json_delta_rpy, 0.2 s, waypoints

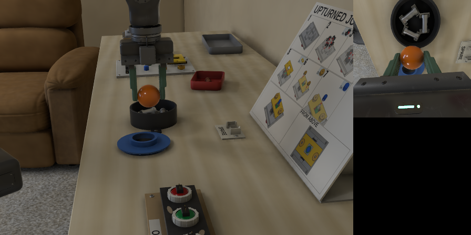R 374 -394 87, 0 0 -100, 82 -57 0, 49. Camera -221 -1161 394, 62 70 -35, 74 -67 -3

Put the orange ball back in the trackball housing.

{"arm": {"position": {"x": 31.2, "y": 28.5, "z": -5.8}, "rotation": {"roll": 0.2, "pitch": -0.2, "yaw": 0.0}, "grip": 0.32}}
